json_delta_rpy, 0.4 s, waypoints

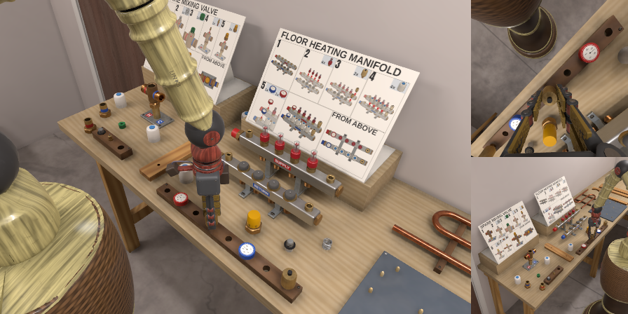R 321 -275 57, 0 -1 -100, 90 43 0, 31. Base. Camera -201 -558 760, 70 29 -65, 38 -92 0

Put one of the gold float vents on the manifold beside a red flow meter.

{"arm": {"position": {"x": -0.4, "y": 0.4, "z": 9.2}, "rotation": {"roll": 0.0, "pitch": 0.0, "yaw": 0.1}, "grip": 0.00}}
